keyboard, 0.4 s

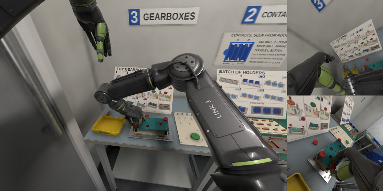R -42 385 385, 3 100 0, 99 -3 16, 17, tips 16 31 124, 23 63 125, 6 63 125, -10 40 64, -21 40 58. L -138 58 389, 0 100 -1, 10 -1 -100, 96, tips 15 12 123, 21 -106 124, 4 -106 125, -13 -107 122, -28 -104 102. Base. Camera 446, 0 50 87, 100 0 0

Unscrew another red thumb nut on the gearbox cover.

R> d1 k1 q45 x16 thumb 0 2 -1 index 0 -2 0 middle 0 -1 -1 ring 0 0 -4 little 1 0 -3
